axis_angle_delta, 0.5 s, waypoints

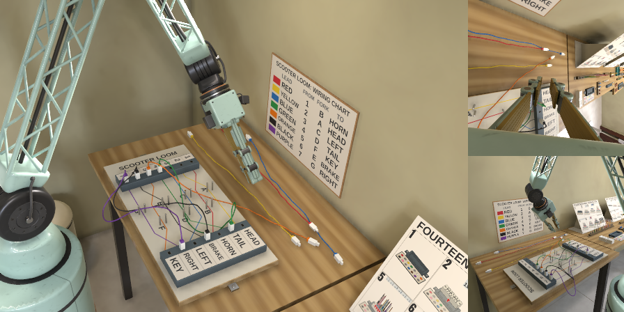R 462 -439 171, -24 -59 -77, -63 -51 59, 24. Camera -566 -784 1029, 75 30 -59, 39 -92 4

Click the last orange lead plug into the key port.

position: -1.3 -14.6 -2.0; rotation: -0.27 -0.69 -0.67 34.1
